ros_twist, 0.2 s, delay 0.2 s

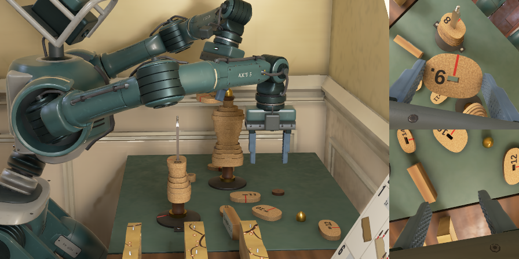R 540 -210 181, 0 0 -100, 100 -2 0, 63. L 411 -78 307, -32 -20 -93, -53 85 0, 75. Base. Camera 318 -1600 644, 4 96 -27, 100 -4 0

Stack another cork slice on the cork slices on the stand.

right_twist: {linear: {x: 0.000, y: 0.000, z: 0.000}, angular: {x: 0.00, y: 0.00, z: 0.00}}
right_gripper: {position: 0.063}
left_twist: {linear: {x: -0.151, y: -0.115, z: -0.039}, angular: {x: 0.00, y: 0.08, z: -1.03}}
left_gripper: {position: 0.071}
cmd_vel: {linear: {x: 0.000, y: 0.000}, angular: {z: 0.00}}
